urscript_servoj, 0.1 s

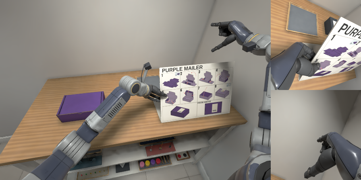R joints 63 69 -28 70 90 -51 -30, 624 -482 388, 79 26 -55, 57 0 82, 71, tips 15 -12 123, 15 104 124, 6 44 75, -10 40 66, -21 39 60. L joints -13 56 -41 68 46 -63 88, 525 -245 141, -25 -86 -44, -87 0 50, 0, tips 16 -42 122, 21 -55 124, 5 -56 124, -13 -56 122, -28 -55 109. Torso joints 529. Base. Head -10 42. Camera 116 -17 577, 73 -13 -67, -17 -98 0
servoj([1.1010, 1.1993, -0.4952, 1.2179, 1.5675, -0.8978, -0.5231]) # right
rq_move(65) # right
set_thumb([0.015, -0.012, 0.123]) # right
set_index([0.015, 0.104, 0.124]) # right
set_middle([0.006, 0.044, 0.075]) # right
set_ring([-0.010, 0.040, 0.066]) # right
set_little([-0.021, 0.039, 0.060]) # right
servoj([-0.2213, 0.9824, -0.7149, 1.1897, 0.8006, -1.1056, 1.5423]) # left
rq_move(255) # left
set_thumb([0.016, -0.042, 0.122]) # left
set_index([0.021, -0.055, 0.124]) # left
set_middle([0.005, -0.056, 0.124]) # left
set_ring([-0.013, -0.056, 0.122]) # left
set_little([-0.028, -0.055, 0.109]) # left
set_torso([0.529])
set_base([0.000, 0.000, 0.0000])
set_head([-0.1755, 0.7331])

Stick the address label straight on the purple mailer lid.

servoj([1.1009, 1.2009, -0.4958, 1.2193, 1.5660, -0.8975, -0.5199]) # right
set_index([0.015, 0.105, 0.124]) # right
set_middle([0.006, 0.043, 0.075]) # right
servoj([-0.1699, 0.9593, -0.7181, 1.2420, 0.8156, -1.1331, 1.5259]) # left
set_thumb([0.017, -0.053, 0.117]) # left
set_index([0.020, -0.047, 0.121]) # left
set_middle([0.005, -0.054, 0.123]) # left
set_ring([-0.012, -0.052, 0.120]) # left
set_base([0.000, 0.000, 0.0002])
set_head([-0.1742, 0.7332])
